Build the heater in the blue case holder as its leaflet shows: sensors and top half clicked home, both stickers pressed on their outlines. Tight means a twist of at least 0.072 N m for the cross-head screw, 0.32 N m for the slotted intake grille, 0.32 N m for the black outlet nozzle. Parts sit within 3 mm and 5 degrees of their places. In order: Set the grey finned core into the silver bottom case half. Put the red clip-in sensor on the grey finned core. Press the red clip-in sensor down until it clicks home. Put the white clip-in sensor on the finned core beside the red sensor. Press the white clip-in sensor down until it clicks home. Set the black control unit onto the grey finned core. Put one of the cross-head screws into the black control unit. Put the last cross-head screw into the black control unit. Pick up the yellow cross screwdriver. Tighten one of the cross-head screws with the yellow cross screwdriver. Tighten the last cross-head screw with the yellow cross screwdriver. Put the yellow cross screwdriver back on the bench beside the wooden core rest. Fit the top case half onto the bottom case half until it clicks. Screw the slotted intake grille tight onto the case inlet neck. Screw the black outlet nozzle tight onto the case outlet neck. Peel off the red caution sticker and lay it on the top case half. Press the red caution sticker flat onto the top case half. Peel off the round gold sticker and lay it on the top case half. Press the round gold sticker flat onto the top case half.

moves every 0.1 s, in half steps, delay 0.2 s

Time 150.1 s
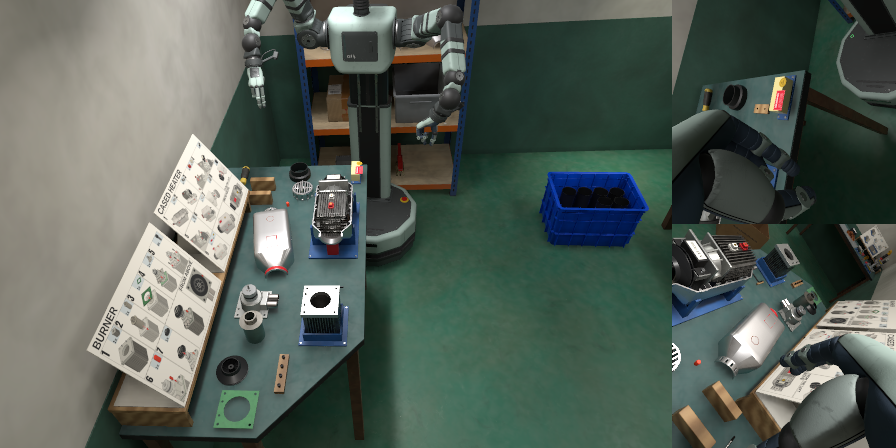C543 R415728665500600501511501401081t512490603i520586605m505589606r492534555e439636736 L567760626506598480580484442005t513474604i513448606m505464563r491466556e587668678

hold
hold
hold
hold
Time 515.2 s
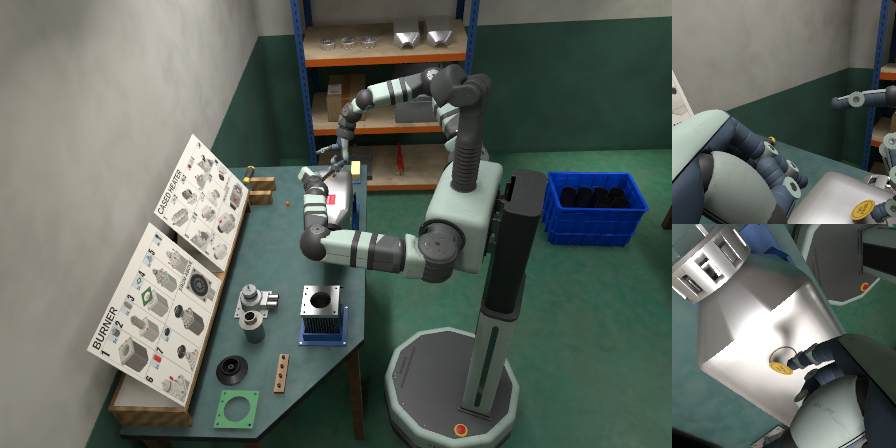C543 R473761601417553483556574463060t512490603i512589604m506536563r492534555e562694613 L463759586532561573580524445000t518463568i515462604m505463562r492466555e471724467

R495502497499500476500
R496504498499500476500
R496504498499500476500
R498506497497500474500
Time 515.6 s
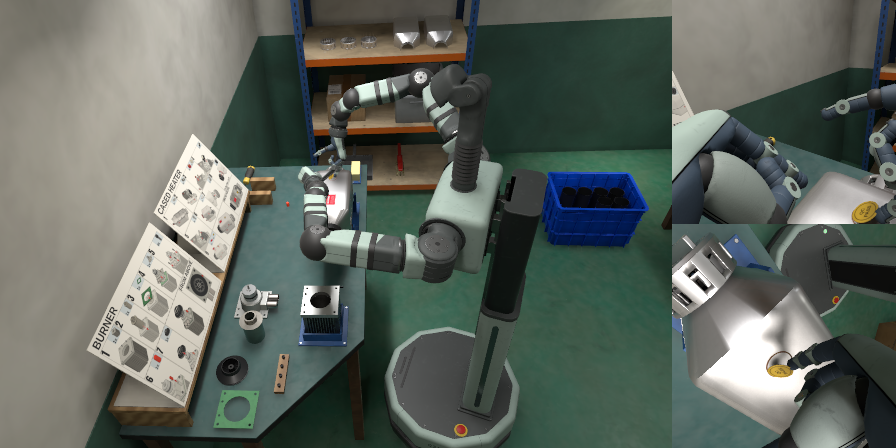C543 R472762601429568482569562462060t512490603i512589604m506536563r492534555e551691605 L463759586532561573580524445000t518463568i515462604m505463562r492466555e471724467

R496506495499500476500
R495506497501500479500i501500500
R498502497501500482500
R500500497
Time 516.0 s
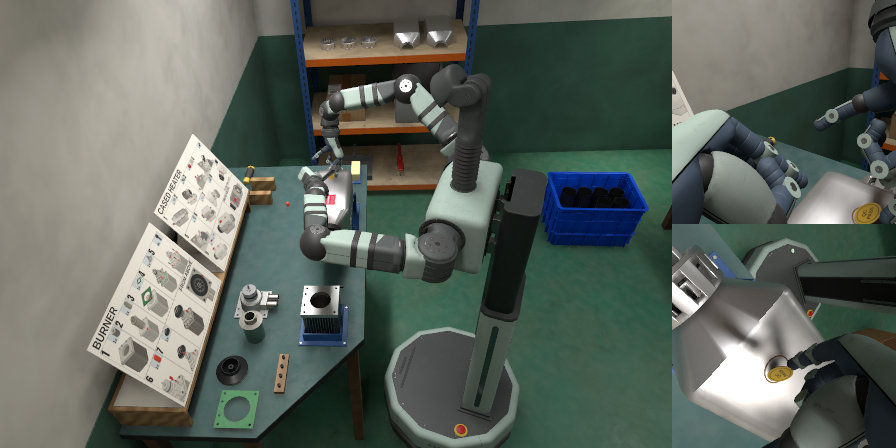C543 R471764601443580481579548462060t512490603i512589604m506536563r492534555e539692596 L463759586532561573580524445000t518463568i515462604m505463562r492466555e471724467

hold
hold
hold
hold
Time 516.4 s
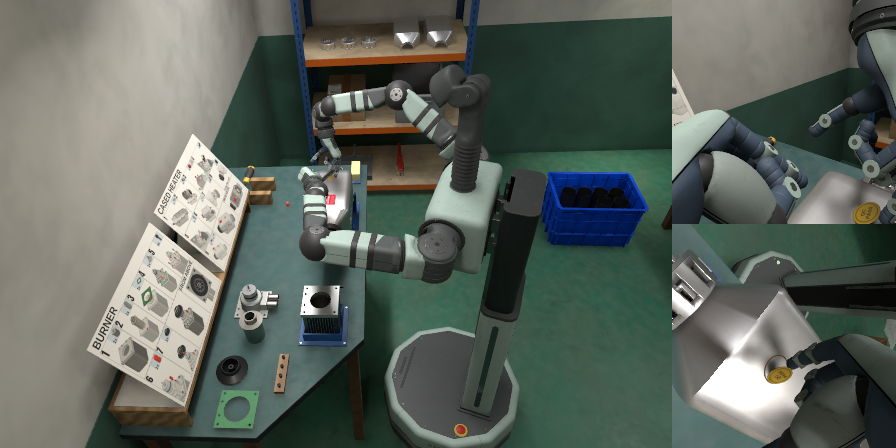C543 R471765601448583481582543462060t512490603i513589604m506536563r492534555e536693593 L463759586532561573580524445000t518463568i515462604m505463562r492466555e471724467

hold
hold
hold
hold
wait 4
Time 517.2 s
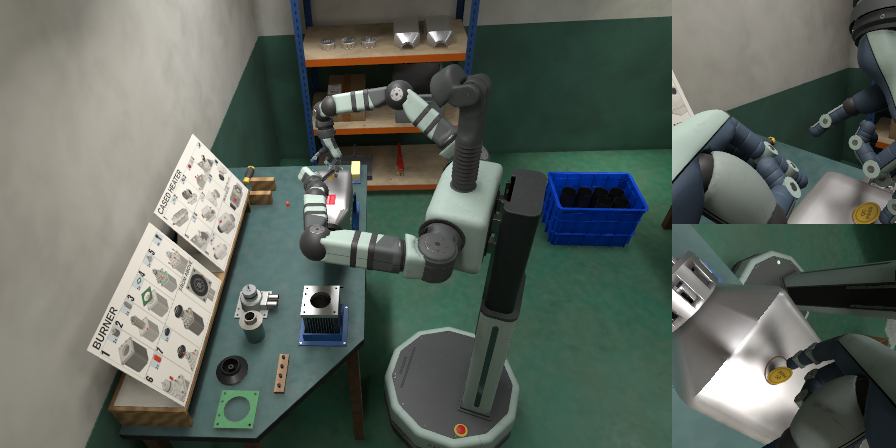C543 R471765601448583481582543462060t512490603i513589604m506536563r492534555e536693593 L463759586532561573580524445000t518463568i515462604m505463562r492466555e471724467

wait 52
R503500498499500496500
R502502499500500490500
R499504498500500487500
R498504497500500487500
R499506496499500486500
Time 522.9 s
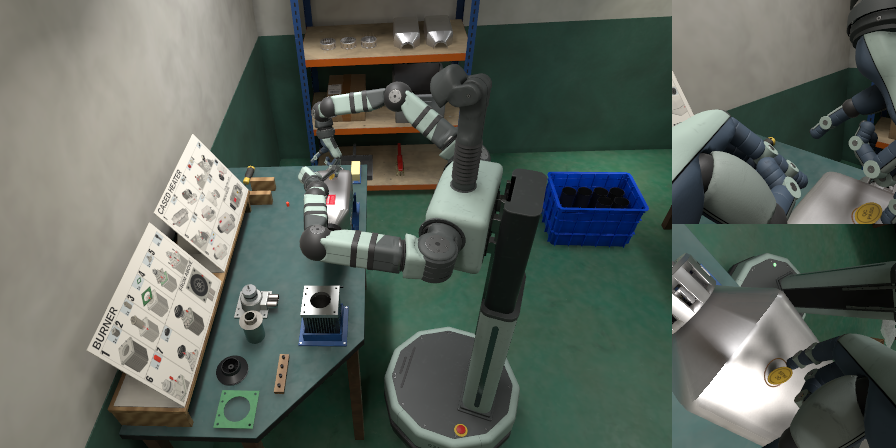C543 R471765601452585481584539461060t512490603i513589604m506536563r492534555e532695590 L463759586532561573580524445000t518463568i515462604m505463562r492466555e471724467

R500504497499500486500
R500504497500500487500
R502502496500500490500
hold
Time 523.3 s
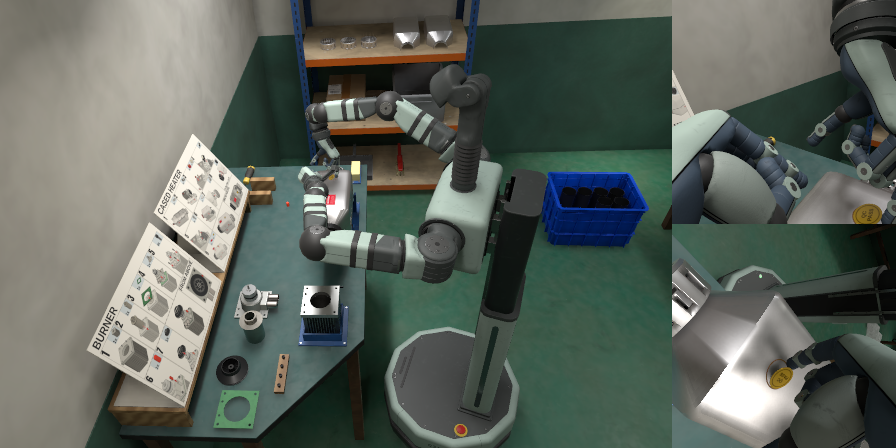C543 R470767601461590480587529461060t512490603i513589604m506536563r492534555e526700585 L463759586532561573580524445000t518463568i515462604m505463562r492466555e471724467

R503500498
R503500498500500500500
hold
hold
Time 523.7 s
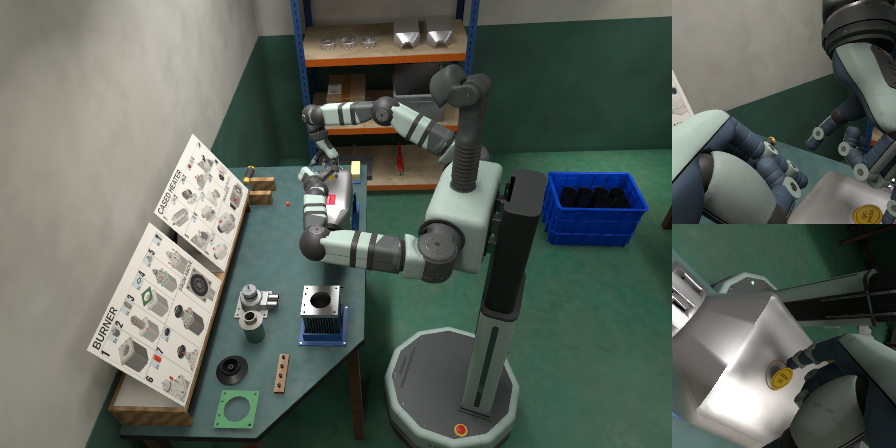C543 R470767601464591480588526461060t512490603i513589604m506536563r492534555e525701584 L463759586532561573580524445000t518463568i515462604m505463562r492466555e471724467

R503498498
hold
hold
R504498499
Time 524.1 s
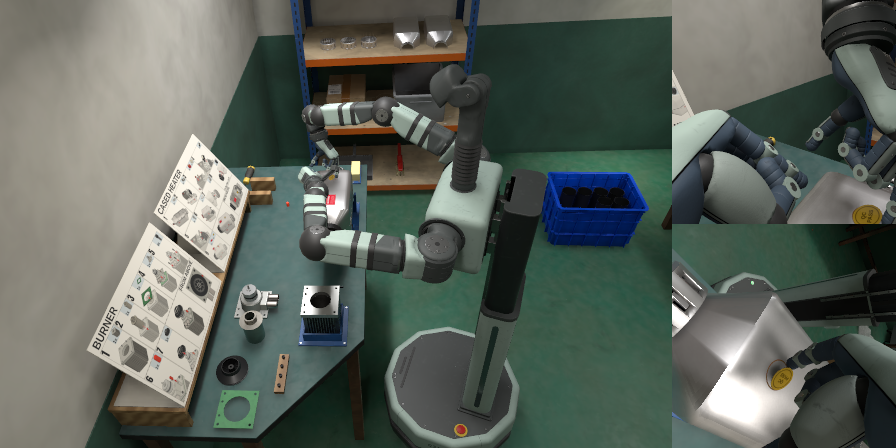C543 R470767601465591480588526461060t512490603i513589604m506536563r492534555e525701584 L463759586532560573580524445000t518463568i515462604m505463562r492466555e471724467

R506498498
hold
hold
hold
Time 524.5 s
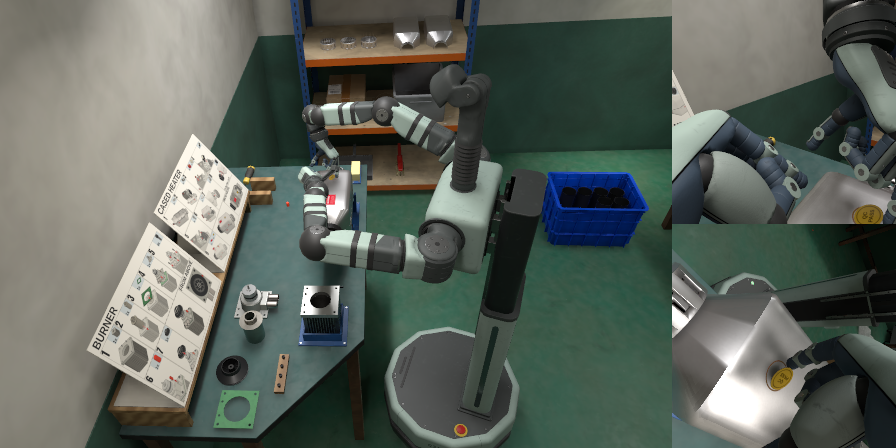C543 R471767601465591480588526461060t512490603i513589604m506536563r492534555e525701584 L463759586532561573580524445000t518463568i515462604m505463562r492466555e471724467

hold
hold
hold
hold
hold
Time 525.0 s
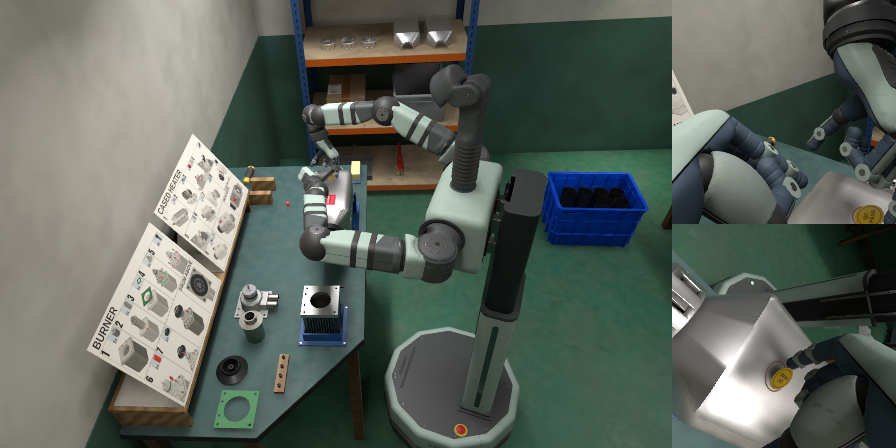C543 R471767601465591480588526461060t512490603i513589604m506536563r492534555e525701584 L463759586532561573580524445000t518463568i515462604m505463562r492466555e471724467

hold
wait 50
R503498500497502500500
R504498502494506499500
R505500503492508499500
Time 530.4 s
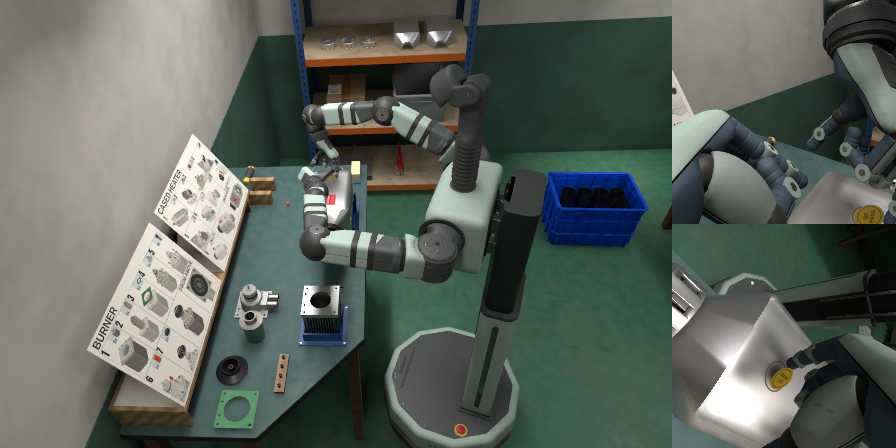C543 R470767601465591479588525461060t512490603i513589604m506536563r492534555e525701584 L463759585532560573580524445000t518463568i515462604m505463562r492466555e471724467

R504500505489510499500
R504502505487510500500
R505504503489510499500
R504502502492508499500
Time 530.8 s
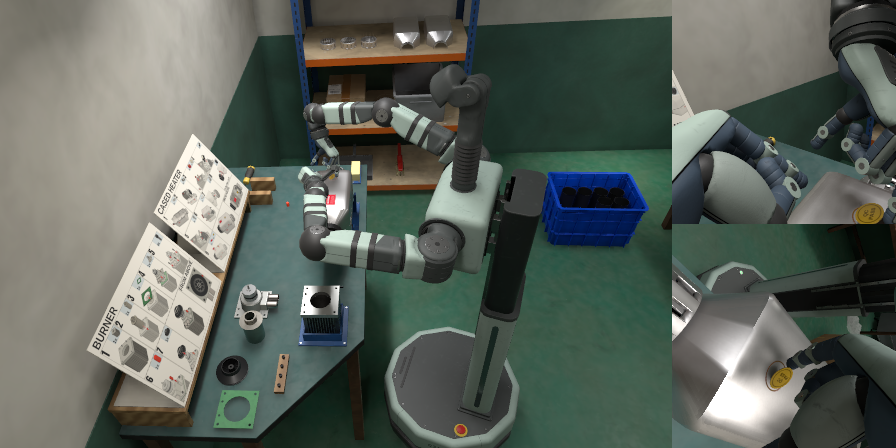C543 R471767602464590475586521453060t512490603i513589604m506536563r492534555e525704587 L463759586532561573580524445000t518463568i515462604m505463562r492466555e471724467

R503502500494504499500
hold
hold
hold
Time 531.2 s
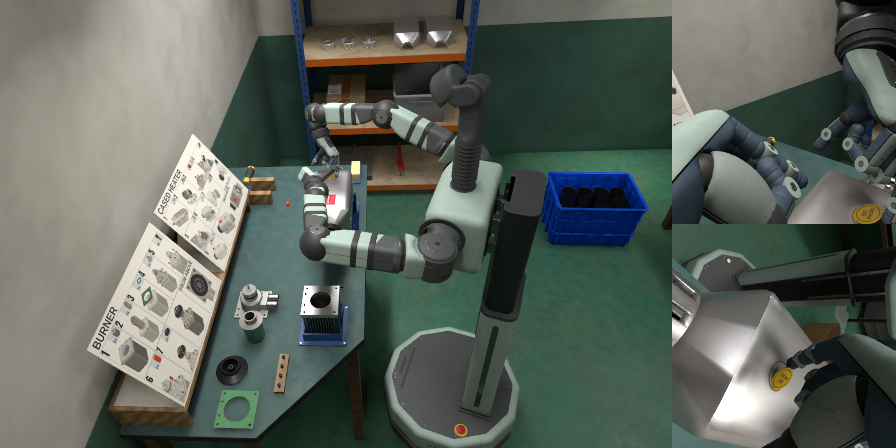C543 R471768603464589472584518449060t512490603i513589604m506536563r492534555e525707589 L463759586532561573580524445000t518463568i515462604m505463562r492466555e471724467

hold
hold
hold
hold
hold
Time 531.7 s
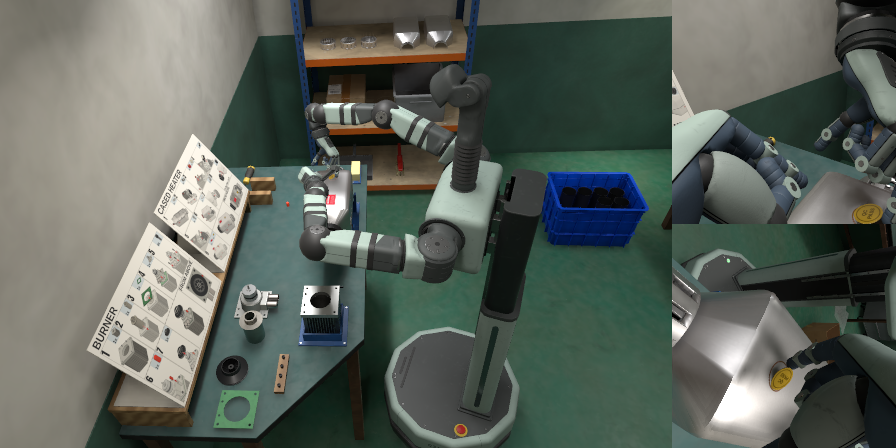C543 R471768603464589472584518449060t512490603i513589604m506536563r492534555e525707589 L463759586532561573580524445000t518463568i515462604m505463562r492466555e471724467

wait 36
L508504504
L516508510502500499500
R505498496 L521512514
L522514515
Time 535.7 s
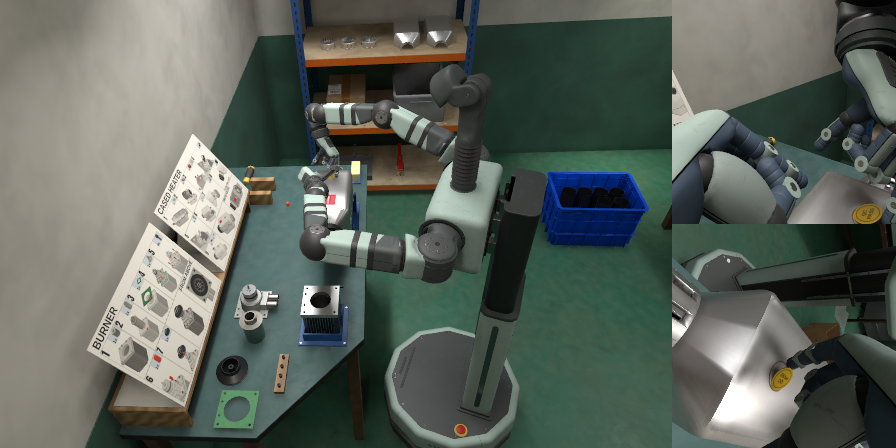C543 R471768603464589472584518449060t512490603i513589604m506536563r492534555e525707589 L464759586532560573580524445000t518463568i515462604m505463562r492466555e471725469

L525516519
L525516519e504522525
L524514517
R502500496 L521514514
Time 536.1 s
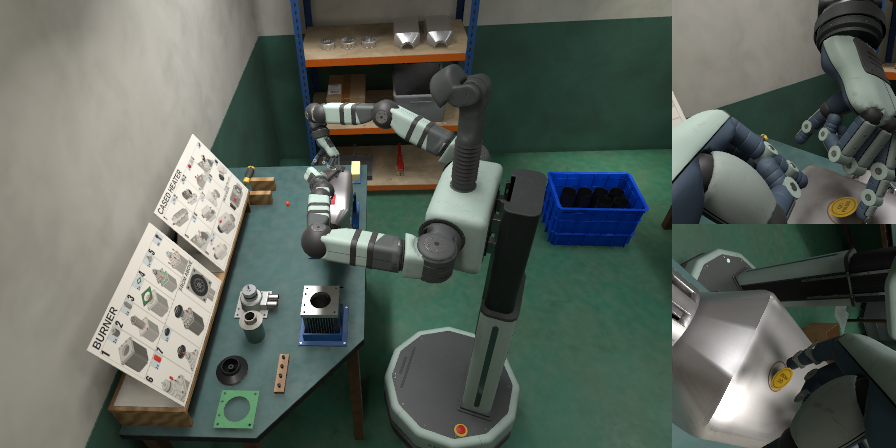C543 R471768603463589472584518449060t512490603i513589604m506536563r492534555e525707589 L468763591532560573580524445000t518463568i515462604m505463562r492466555e472728473

L519512511
L517510509
L512506508
L509506505
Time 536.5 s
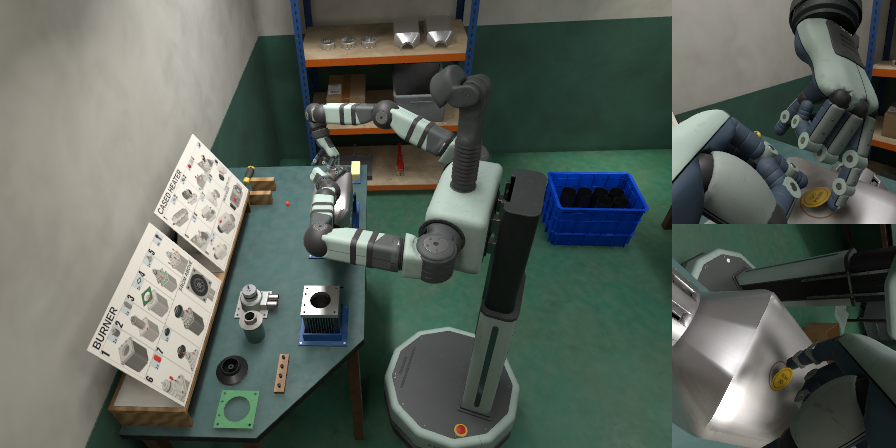C543 R471768602463589472584518449060t512490603i513589604m506536563r492534555e525707589 L472766594532560573580524445000t518463568i515462604m505463562r492466555e473730476

hold
L503500498
hold
hold
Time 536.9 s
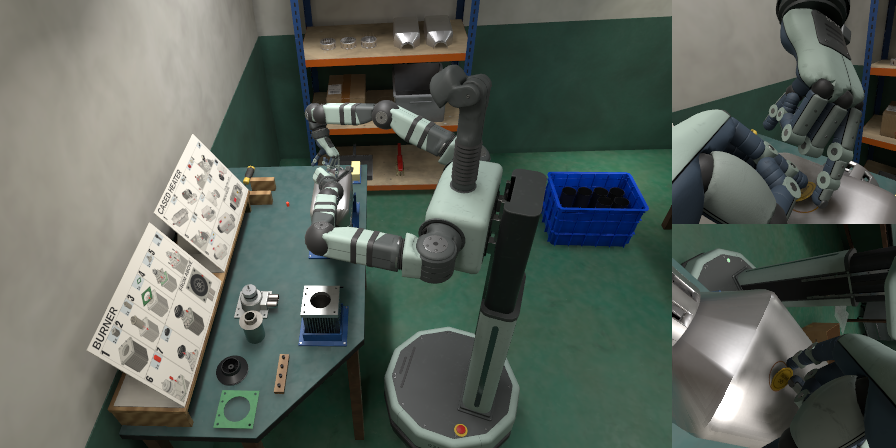C543 R471768603463589472584518449060t512490603i513589604m506536563r492534555e525707589 L474767595532560573580524445000t518463568i515462604m505463562r492466555e474731477

hold
hold
hold
hold
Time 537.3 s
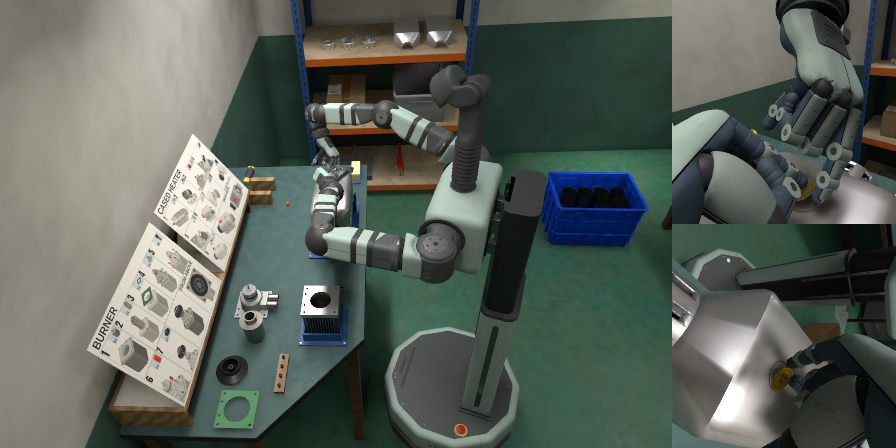C543 R471768602464589472584518449060t512490603i513589604m506536563r492534555e525707589 L474767595532560573580524445000t518463568i515462604m505463562r492466555e474731477

hold
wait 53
L500500500
L498504501
L500508503
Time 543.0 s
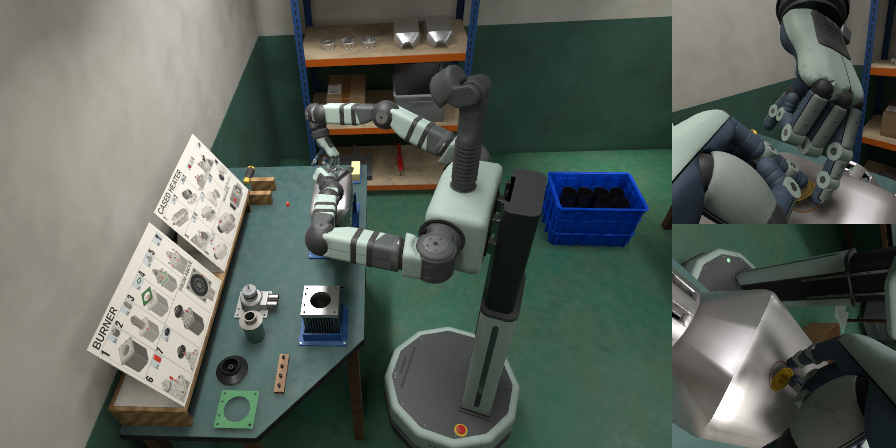C543 R471768602463589472584518449060t512490603i513589604m506536563r492534555e525707589 L474767595532560573580524445000t518463568i515462604m505463562r492466555e474731478

L498508501
L502506499
L503504498
Ri499500500 L503504498
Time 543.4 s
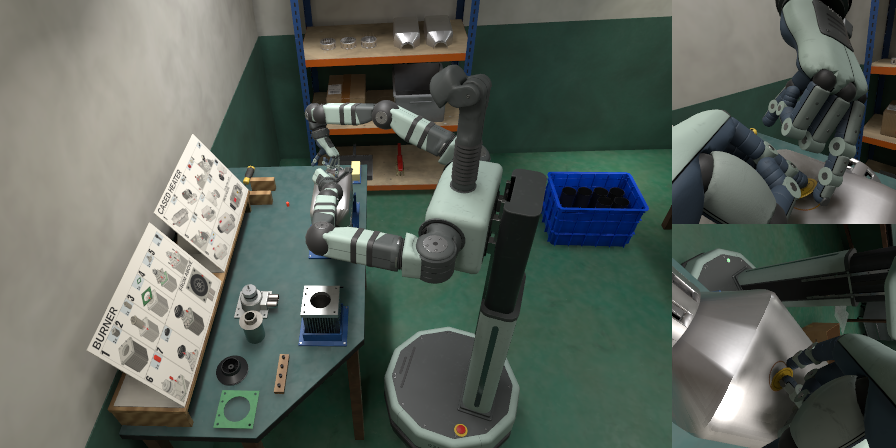C543 R471768603463589472584518449060t512490603i513589604m506536563r492534555e525707589 L473769596532560573580524445000t518463568i515462604m505463562r492466555e474732478

L502504499
L502504499i499498501
L502502499i499496501
Li499498501
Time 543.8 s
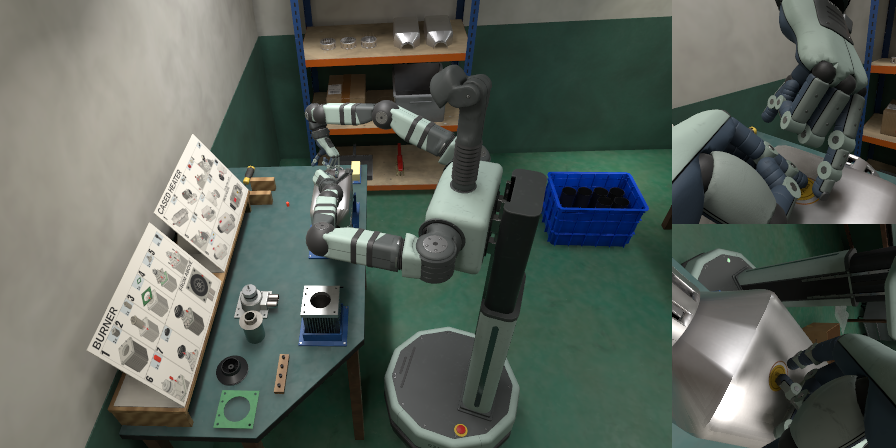C543 R471768602463589472584518449060t512490603i513589603m506536563r492534555e525707589 L473770596532560573580524445000t518463568i515462604m505463562r492466555e474732479

L502504496
L500504497i499498501
Li499497501
R503498498
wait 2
Li499497501
hold
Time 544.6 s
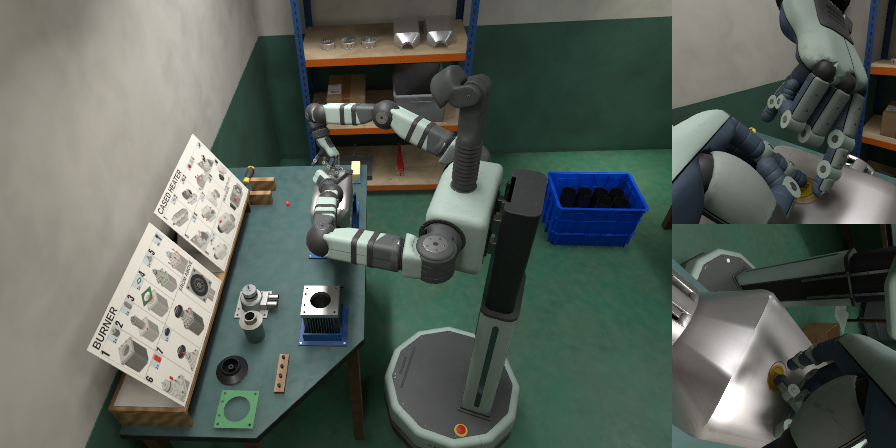C543 R471768602463589472584518449060t512490603i512589603m506536563r492534555e525707589 L474770596532560574580524445000t518463568i515461604m505463562r492466555e474733478

Li499496501
hold
hold
Li499495501
hold
hold
hold
Li499494502
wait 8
Li499497501
hold
hold
hold
hold
hold
hold
Li499498501
hold
L500506497
hold
hold
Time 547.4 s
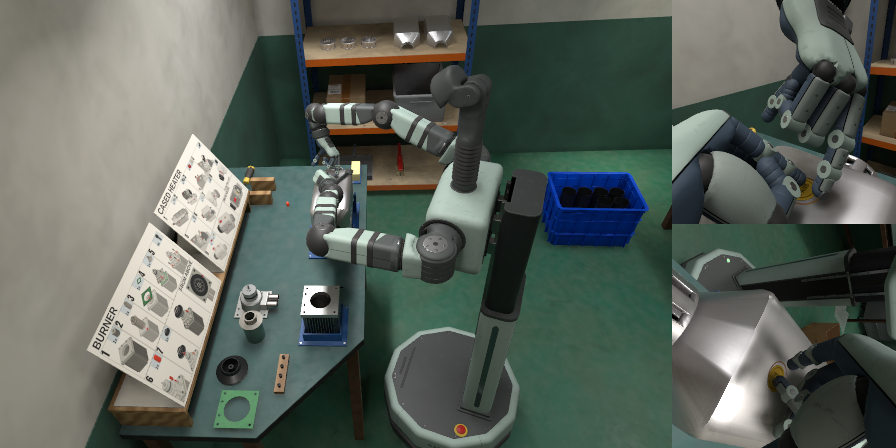C543 R471768602463589472584518449060t512490603i512589603m506536563r492534555e525707589 L474770596532559574580524445000t518463568i514459605m505463562r492466555e474733478

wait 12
Li499499500
hold
Li499498500
Li499497501
Li500501500
hold
hold
hold
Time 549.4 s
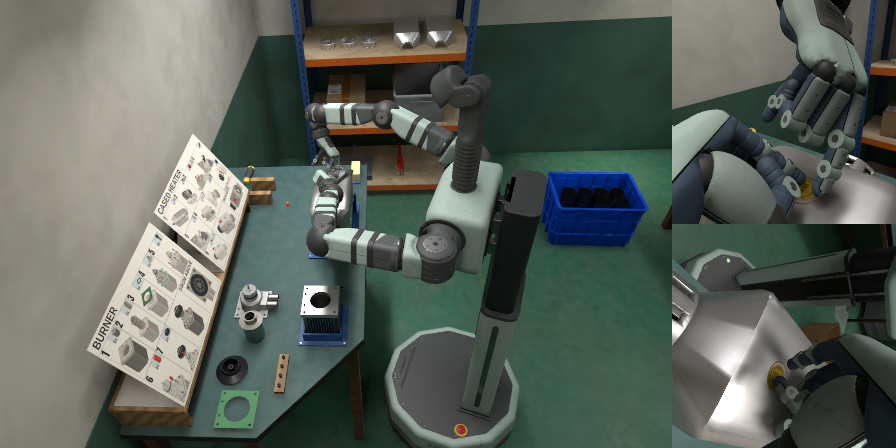C543 R471768602463589472584518449060t512490603i512589603m506536563r492534555e525707589 L473770596532559574580524445000t518463568i514459605m505463562r492466555e474733478

hold
Li500500499
hold
Li499499500
Li500502499
Li500504499
Li501505498
Li501506498
Li501506498
Li501506498
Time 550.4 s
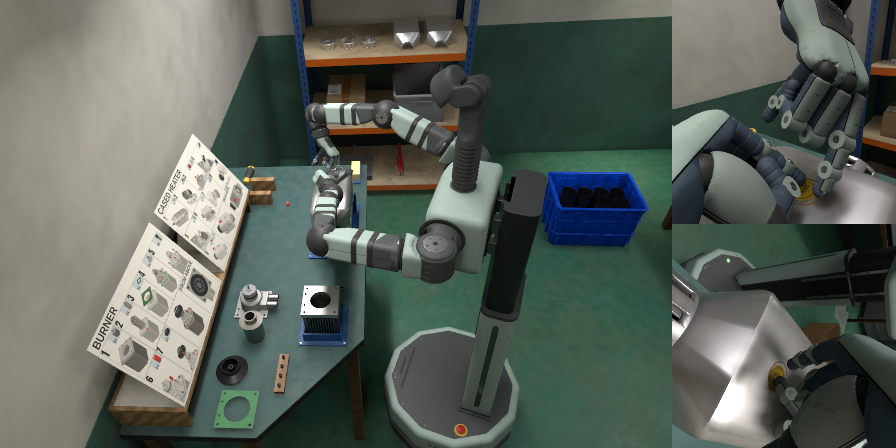C543 R471768602463589472584518449060t512490603i512589603m506536563r492534555e525707589 L473770596532559574580524445000t518463568i515460604m505463562r492466555e474733478

hold
Li501507497
L503504498
hold
L503506498
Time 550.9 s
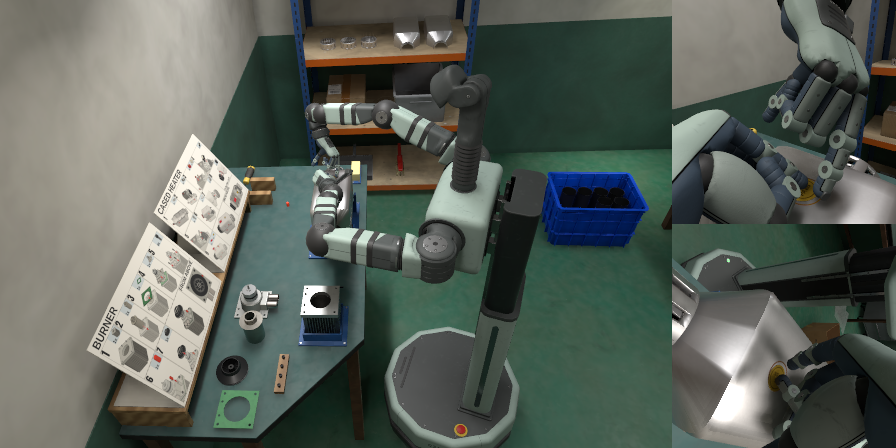C543 R471768602463589472584518449060t512490603i512589603m506536563r492534555e525707589 L473770596532560574580524445000t518463568i515465602m505463562r492466555e474733478

hold
Li500502499
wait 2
R510490503499500506500 Li500501499
R519480508500502513500
R531468519501504520500
R542460530501504524500
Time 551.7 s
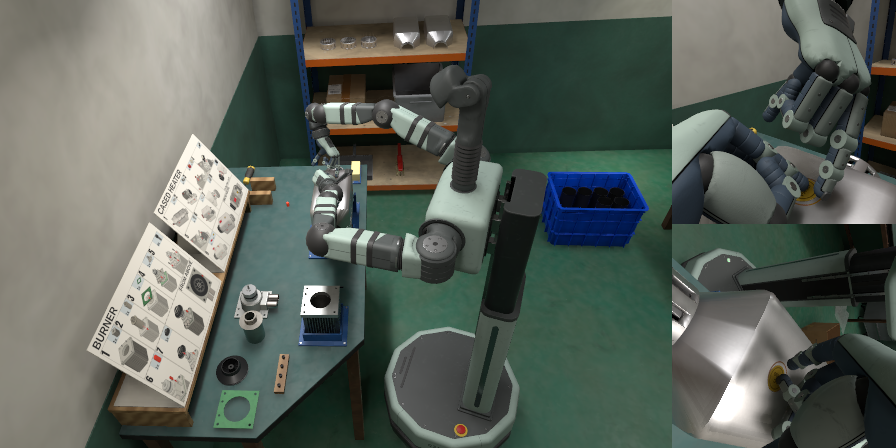C543 R472767603461588472583521449060t512490603i512589603m506536563r492534555e528703591 L473770596532559574580524445000t518463568i515465602m505463562r492466555e474733479

R554454539501506527500
R559450542501508530500 L503504498i500502499
R564452546499508531500 Li500503499
R569454545498506530500 L503506498
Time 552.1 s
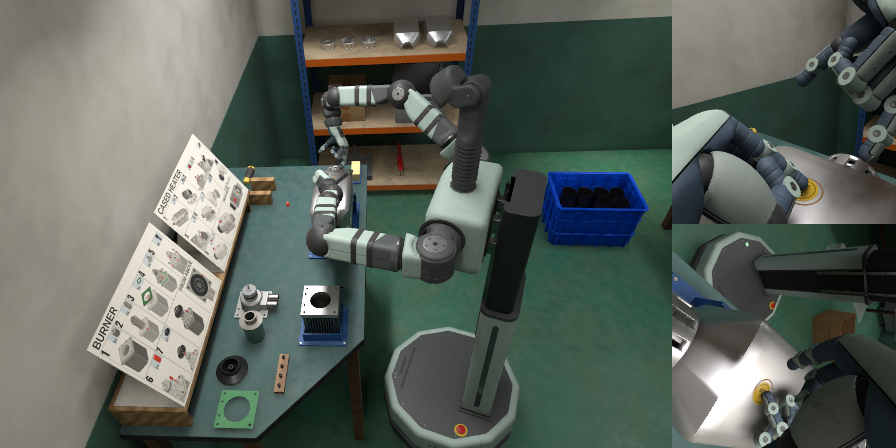C543 R480758610444579475576536445060t512490603i512589603m506536563r492534555e548692603 L473770596532559574580524445000t518463568i515465602m505463562r492466555e474733479

R570456544498506530500 Li501504498
R569458542500506528500
R570458544498506527500
R570458544498506527500 L502504496
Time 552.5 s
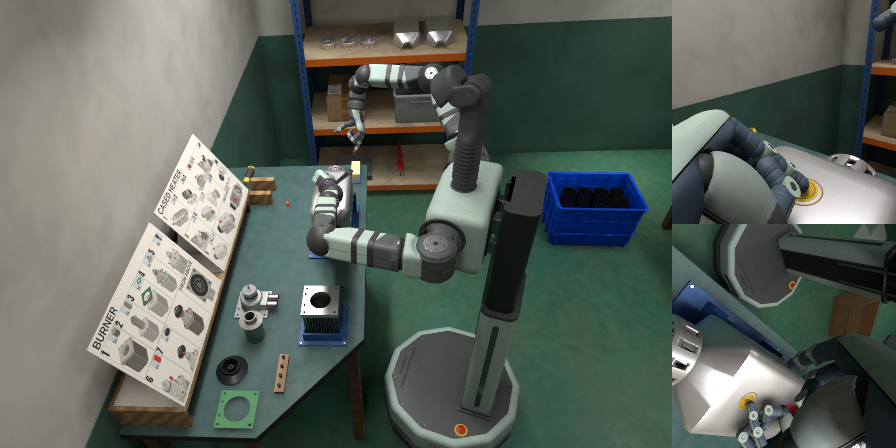C543 R494747621426563477562552441060t512490603i512589603m506536563r492534555e573691614 L473770596532560574580524445000t518463568i516466602m505463562r492466555e474733479

R569458542497506528500 Li500501499
R568460541497504528500 L502504496
R560464537500504526500 L502506496
R547470527501504520500 Li500503499
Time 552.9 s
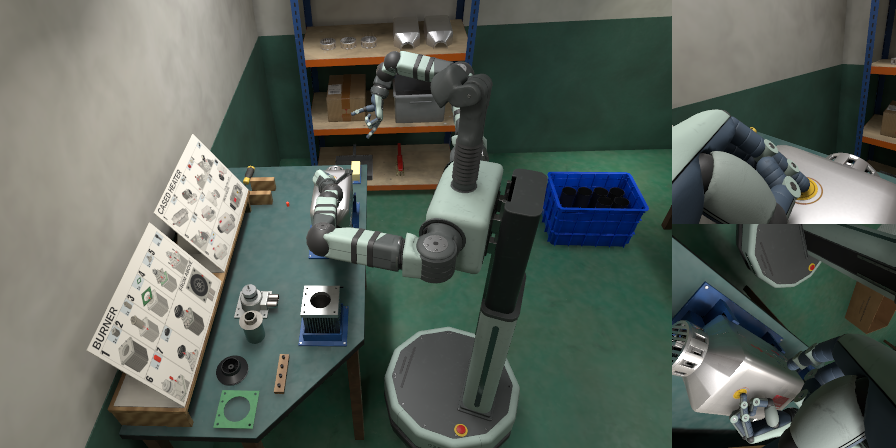C543 R509738631413545480547563438060t512490603i512589603m506536563r492534555e593694617 L473771596532560574580524445000t518463568i516466601m505463562r492466555e474733478

R526482513
R510494503500500503500 Li501505498
R500498497500500500500
hold
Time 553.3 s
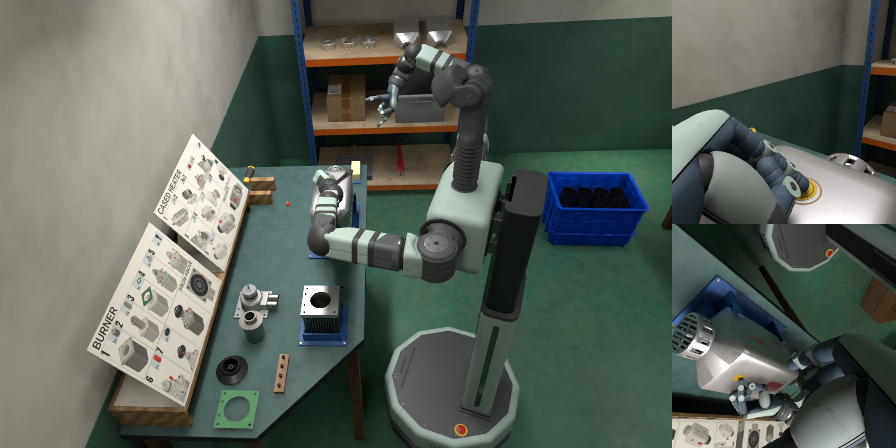C543 R517732637408534482538568437060t512490603i512589603m506536563r492534555e599696617 L473770596532559574580524445000t518463568i516466602m505463562r492466555e474733478

hold
L503506495
Li501503499
L502506496i501502499
R500500497 Li501503498
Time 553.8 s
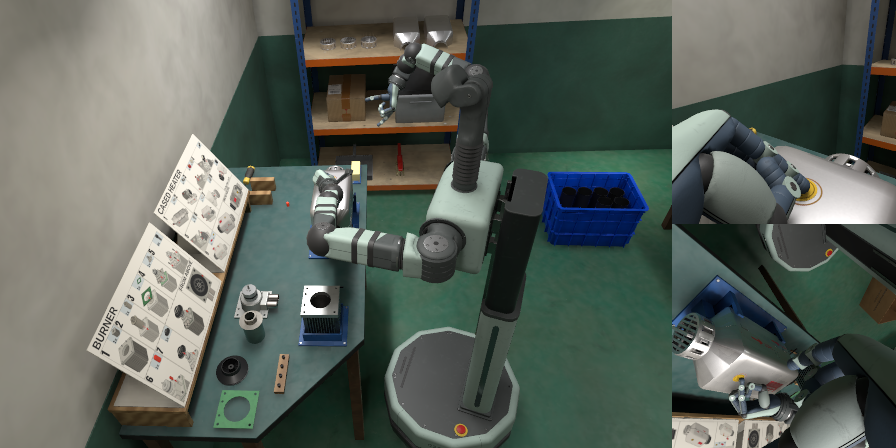C543 R517732637408534482538568437060t512490603i512589603m506536563r492534555e599696617 L473770596532559574580524445000t518463568i516468601m505463562r492466555e474733478

Li500502498
Li499501498
Li498500499
L502504496
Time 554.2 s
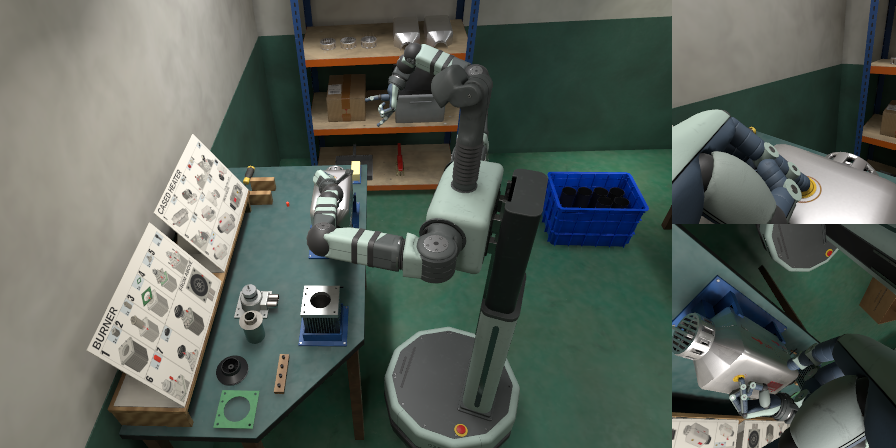C543 R517733637408534482538568437060t512490603i512589603m506536563r492534555e599696617 L473771596532560573580524445000t518464568i517466602m505463562r492466555e474733478

Li497497501
hold
Li498498501
Li498499500
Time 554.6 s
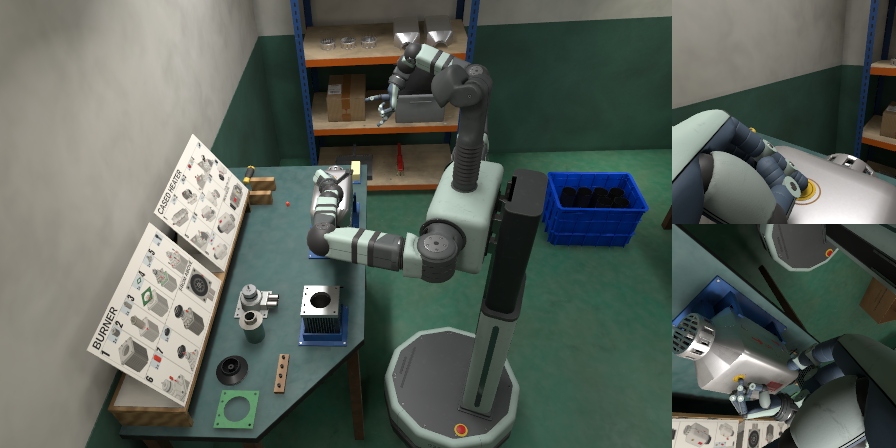C543 R517733637408534482538568437060t512490603i512589603m506536563r492534555e599696617 L474770596532559574580524445000t518463568i515464602m505463562r492466555e474733478

L498506497i498500500
R500498497 Li499500500
Li499500500
Li499501499
hold
L499508496
L501510494
L501510494
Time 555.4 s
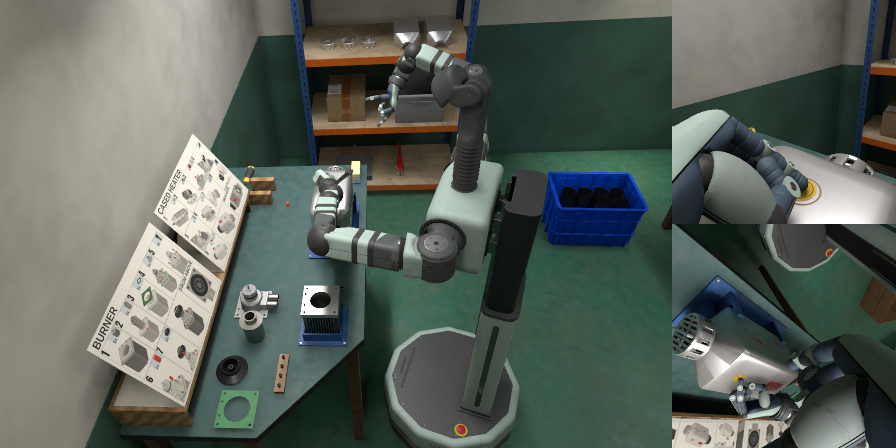C543 R517733637408534482538568437060t512490603i512589603m506536563r492534555e599696617 L473770597532559574580524445000t518463568i516465602m505463562r492466555e474733478

L501512494i499501500
hold
Li500503499
Li500503498
hold
Li500503498
hold
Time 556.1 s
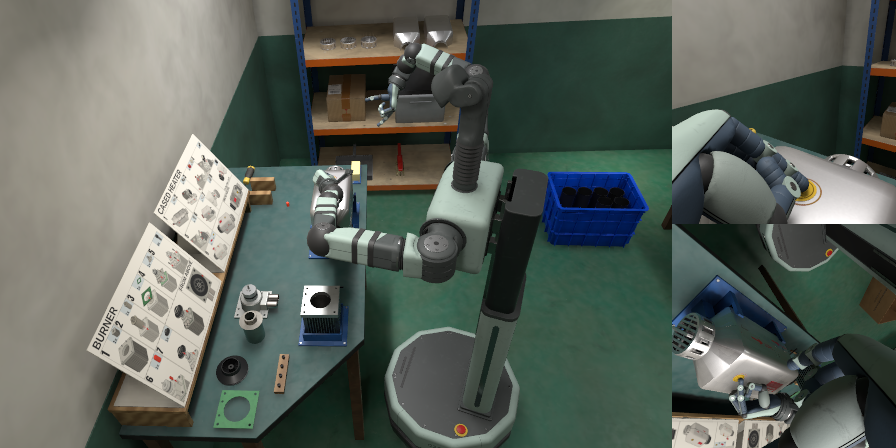C543 R517733637408534482538568437060t512490603i512589603m506536563r492534555e599696617 L473770597532559574580525446000t518463568i516466601m505463562r492466555e474733478

Li501504499
Li501504498
Li501504498
L503510498i500504498
hold
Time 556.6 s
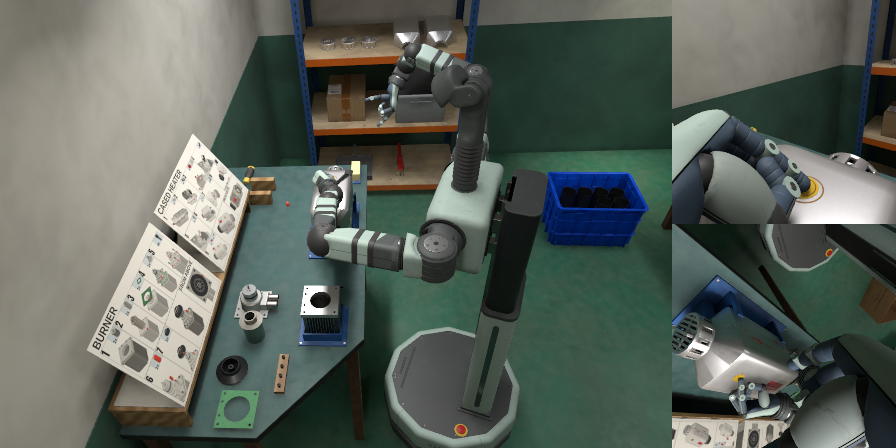C543 R516732636408534482538568437060t512490603i512589603m506536563r492534555e599696617 L473771596532559574580524445000t518463568i517466602m505463562r492466555e474733478

Li501504498
Li501503498
Li500502499
hold
hold
Li500501499
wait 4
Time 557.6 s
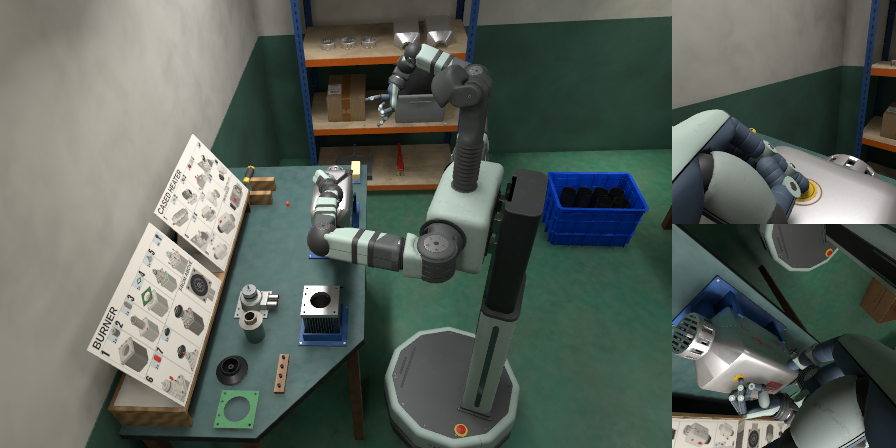C543 R517733637408534482538568437060t512490603i512589603m506536563r492534555e599696617 L473770596532559574580525446000t518463568i516467601m505463562r492466555e474733479

hold
hold
hold
Li500502499
hold
hold
hold
Li500503499
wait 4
Li500502499
Li500501499
hold
Li499500499
Li499500500
hold
Li500501500
L502506496
L501498494
L500480484
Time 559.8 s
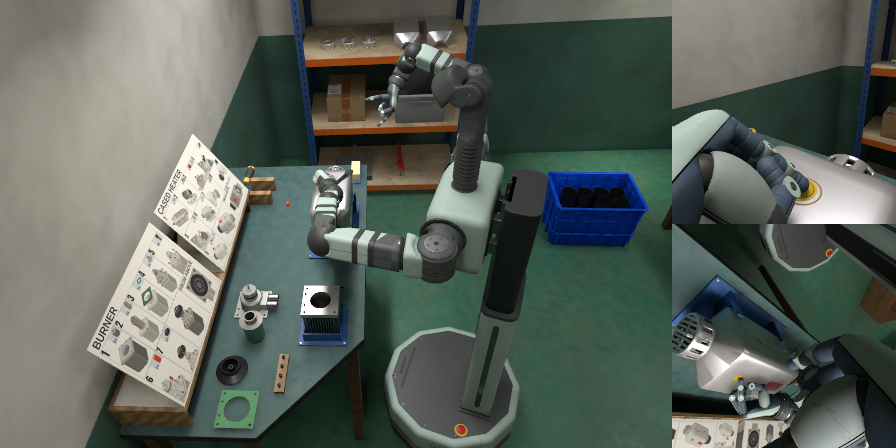C543 R517733637408534482538568437060t512490603i512589603m506536563r492534555e599696617 L473770596532559574580524445000t518463568i516466602m505463562r492466555e474733479

L499460470
L501444450i499496502
L505440435i499494503
L506446421i499494502
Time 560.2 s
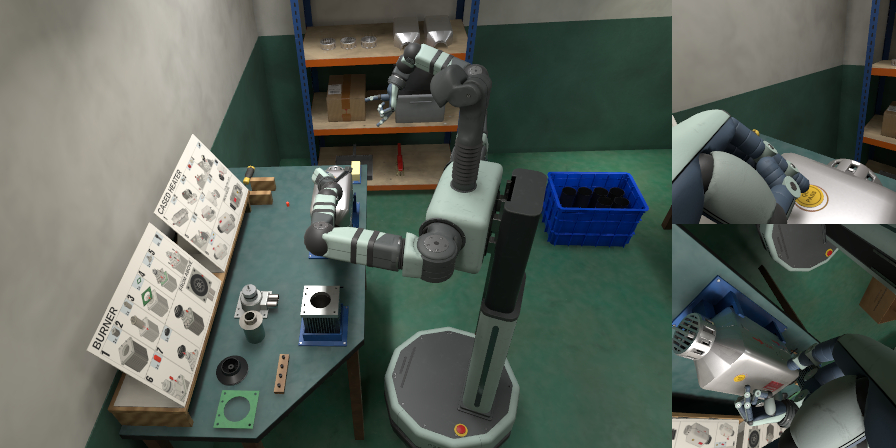C543 R516733637408534482538568437060t512490603i512589603m506536563r492534555e599696617 L473764591532560573580524445000t518463568i516466602m505463562r492466555e472727472

L507454415
L509460411e497480416
L510462410
L509464409i500499500
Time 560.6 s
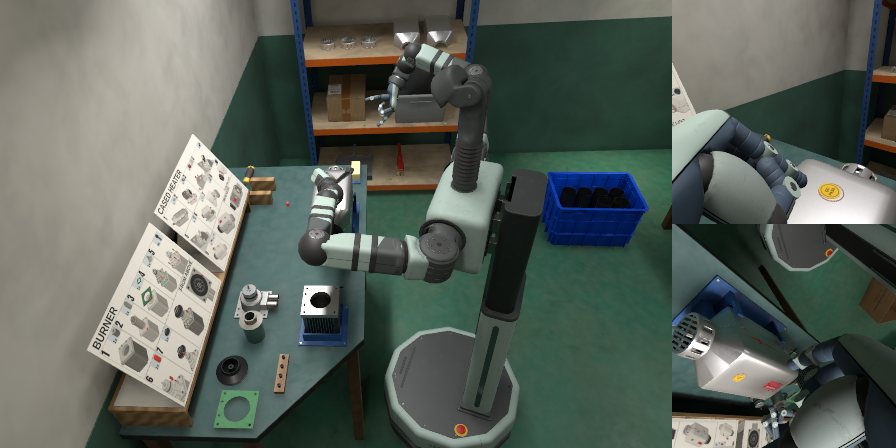C543 R517732637408534482538568437060t512490603i512589603m506536563r492534555e599696617 L475753573532560574580524445000t518463568i515462604m505463562r492466555e471720455

L510462410
L510462410i500499500
L510462410i500499500
L509468421
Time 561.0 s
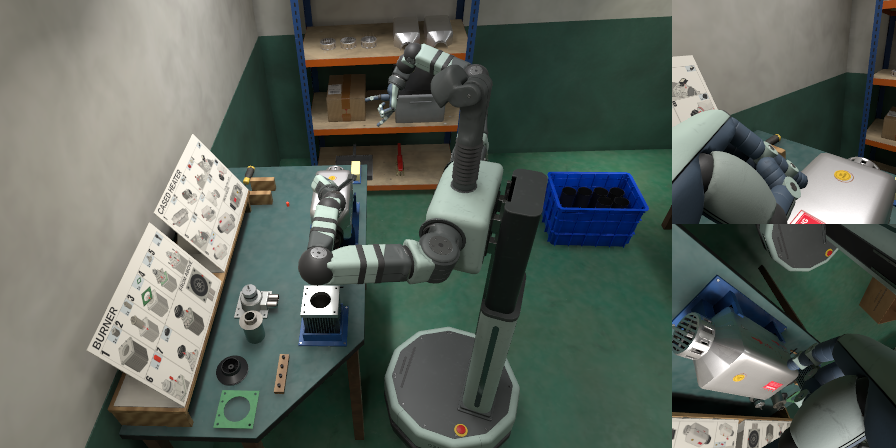C543 R517733637408534482538568437060t512490603i512589603m506536563r492534555e599696617 L477745554532560574580524445000t518463568i515462604m505463562r492466555e474716435

L507474435i500499500
L504484463e514506466
L503494488e503508490
Li500499500
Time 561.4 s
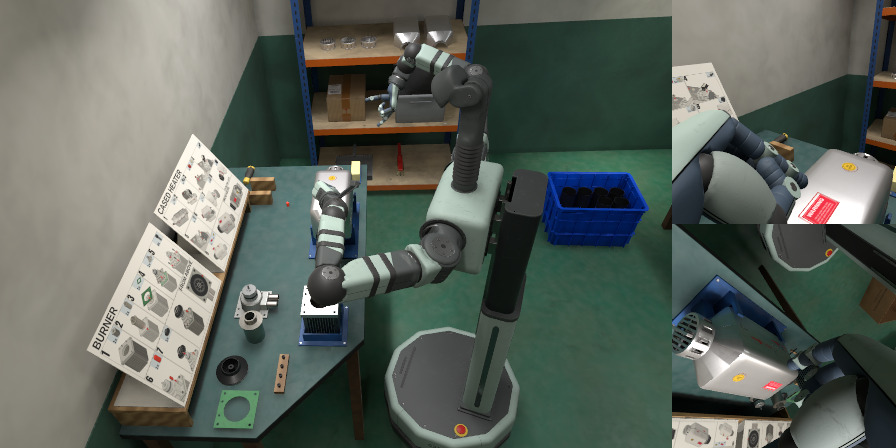C543 R517732636408534482538568437060t512490603i512589603m506536563r492534555e599696617 L478740541532560574580524445000t518463568i515463604m505463562r492466555e479714422

hold
hold
hold
L502498496
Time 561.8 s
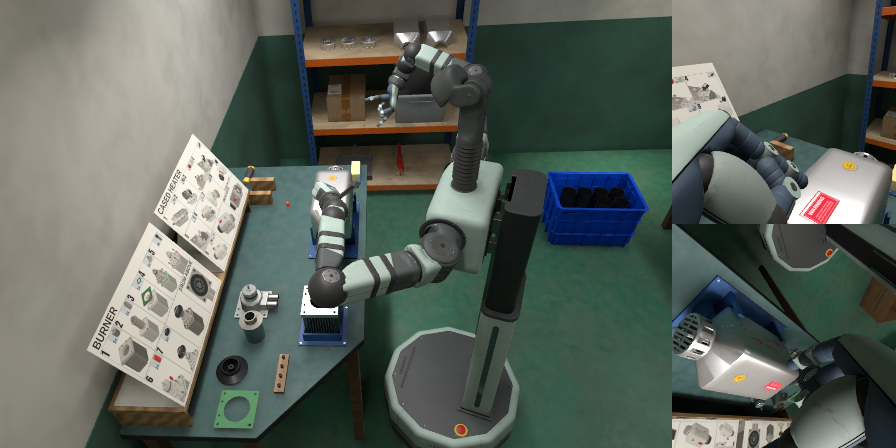C543 R516733637408534482538568437060t512490603i512589603m506536563r492534555e599696617 L478740541532560573580524445000t518463568i515463604m505463562r492466555e479715422

hold
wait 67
Lt500499505i499493502m500500502r500500501
Lt498505522i499478505m499497517r500501510
Lt496523535i498462504m498484534r499492532
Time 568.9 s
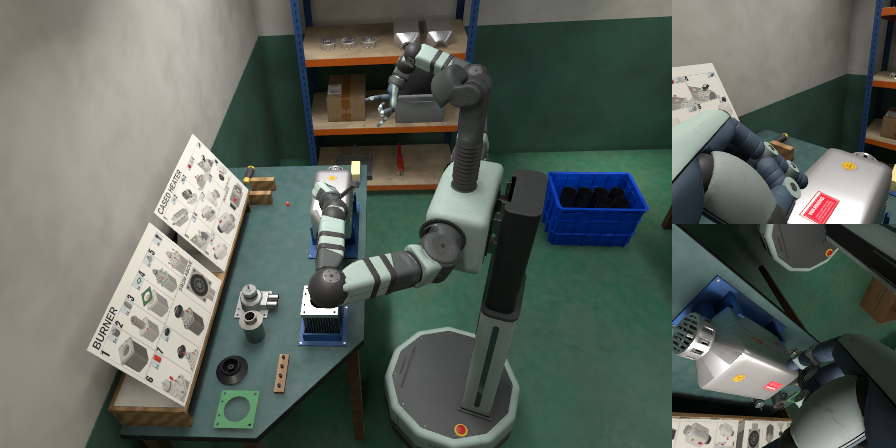C543 R517733637408534482538568437060t512490603i512589603m506536563r492534555e599696617 L478740541532560573580524445000t518463568i515462604m505463563r492466555e479715422

Lt495543529i502460500m498458537r498468544
Lt497539514i504470496m499451524r498446533
Lt499526501i504482496m500468508r499459515
Lt500511498m500483500r500477501
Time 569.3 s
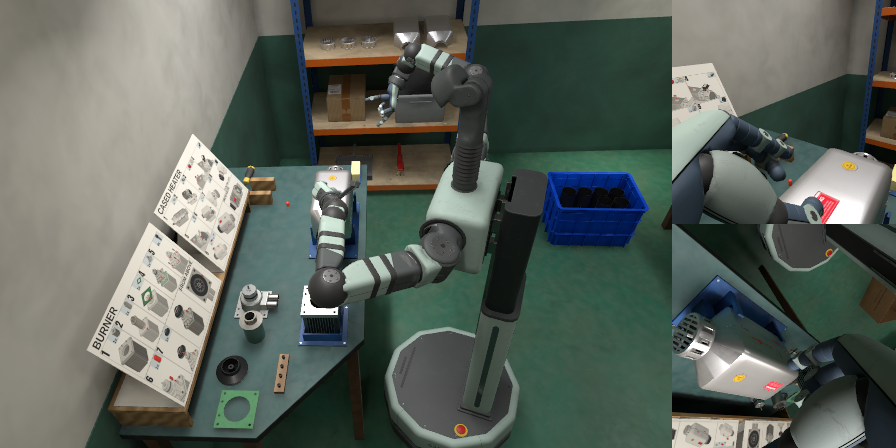C543 R517733637408534482538568437060t512490603i512589603m506536563r492534555e599696617 L478740541532560573580524445063t513499605i516420607m503427605r490437602e479715422

Lt500505499r500489498
Li500497499m500496500
hold
hold
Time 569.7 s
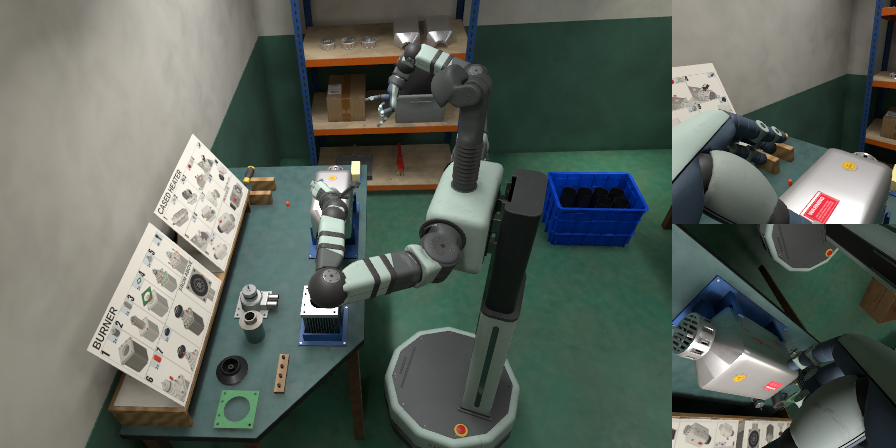C543 R517733637408534482538568437060t512490603i512589603m506536563r492534555e599696617 L478740541532560573580524445081t513510603i518412605m503410605r489412602e479715422

Lr500499500
hold
hold
hold
